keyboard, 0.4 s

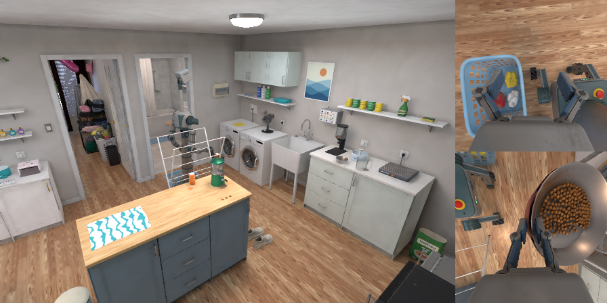R -218 1440 3113, 5 85 52, 81 -34 48, 16. L -539 1593 3341, 51 81 28, 47 1 -88, 96. Base. Camera 2173, 0 39 92, 100 0 0

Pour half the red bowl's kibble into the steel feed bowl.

R> x16 B 129 0 0.0
